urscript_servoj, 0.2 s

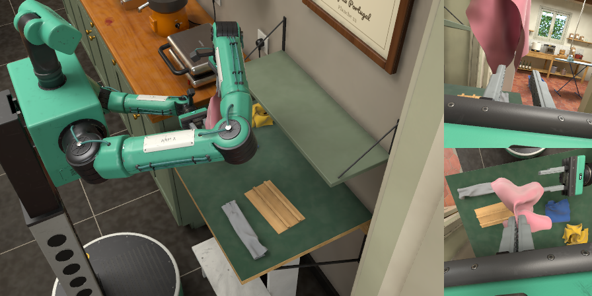R joints 105 34 -85 101 112 -104 -109, 523 -126 470, -15 -1 -99, 0 100 -1, 3. L joints 20 24 -43 99 -48 49 89, 484 -47 249, -5 -97 23, -100 5 1, 38. Torso joints 757. Base. Camera 25 -1251 1504, 28 63 -72, 89 -45 -5
servoj([1.8305, 0.5894, -1.4867, 1.7657, 1.9632, -1.8092, -1.9063]) # right
rq_move(248) # right
servoj([0.3524, 0.4147, -0.7439, 1.7259, -0.8408, 0.8599, 1.5536]) # left
rq_move(168) # left
set_torso([0.757])
set_base([0.000, 0.000, 0.0000])

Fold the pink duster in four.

servoj([1.8304, 0.5893, -1.4865, 1.7656, 1.9631, -1.8092, -1.9076]) # right
rq_move(255) # right
servoj([0.3678, 0.3820, -0.7723, 1.7154, -0.8588, 0.8294, 1.5584]) # left
set_base([0.000, 0.000, -0.0001])
